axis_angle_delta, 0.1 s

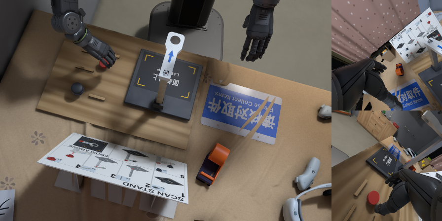R 488 -360 93, 0 1 -100, 25 97 1, 58, tips 12 4 105, 17 74 106, 3 75 106, -11 75 102, -23 76 91. L 543 61 398, 0 0 -100, -100 0 0, 81, tips 13 10 103, 18 -89 104, 3 -90 105, -11 -90 102, -24 -88 86. Base. Camera 1013 -186 1164, -31 6 -95, -8 99 9

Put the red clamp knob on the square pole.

right position: -0.2 0.0 -1.3; rotation: -0.97 -0.22 0.09 0.2; gripper: 5.8; thumb: 0.0 0.0 0.0; index: 0.0 0.0 0.0; middle: 0.0 0.0 0.0; ring: 0.0 0.0 0.0
left position: 0.0 0.0 0.0
base: 0.0 0.0 0.0
